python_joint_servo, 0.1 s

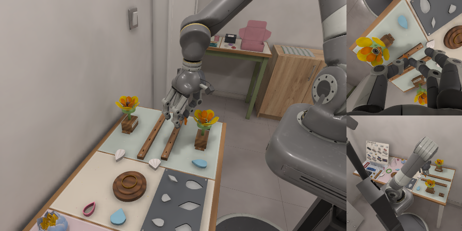R joints 51 35 69 129 -61 54 -37, 459 58 187, 1 0 -100, 31 95 1, 0, tips 0 1 170, 30 60 178, 0 20 177, -30 60 178. Torso joints 835. Camera 138 591 602, 48 -67 -57, -80 -60 5
arm.servo_j([0.891, 0.606, 1.203, 2.258, -1.071, 0.951, -0.637])
arm.gripper.move(0.000)
arm.move_thumb(0.000, 0.001, 0.170)
arm.move_index(0.030, 0.060, 0.178)
arm.move_middle(0.000, 0.020, 0.177)
arm.move_ring(-0.030, 0.060, 0.178)
torso.move(0.835)

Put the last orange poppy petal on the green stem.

arm.servo_j([1.058, 0.618, 1.336, 2.294, -1.101, 1.022, -1.050])
arm.move_thumb(0.000, 0.007, 0.167)
arm.move_middle(0.000, 0.009, 0.173)
